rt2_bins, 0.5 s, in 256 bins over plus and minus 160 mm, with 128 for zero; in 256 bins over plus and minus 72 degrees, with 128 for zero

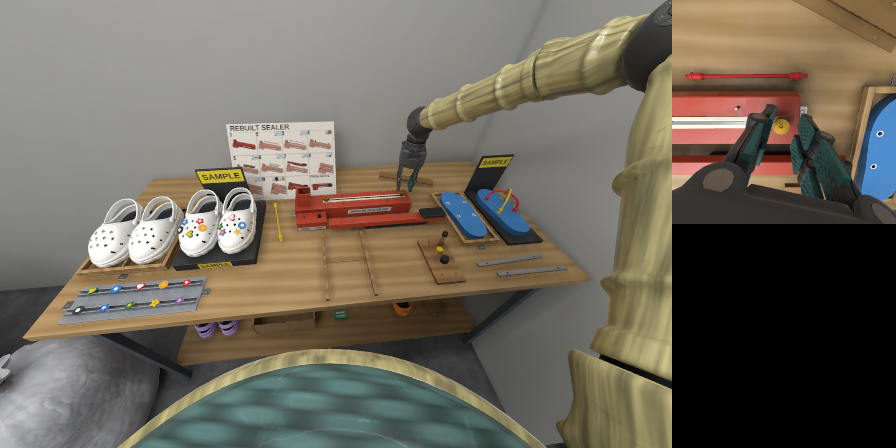R 863 -204 109, 0 0 -100, -11 -99 0, 30. Base. Camera 131 6 609, 70 5 -71, 7 -100 0

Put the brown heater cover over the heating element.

0 161 119 126 128 127 160 179 128 128 128
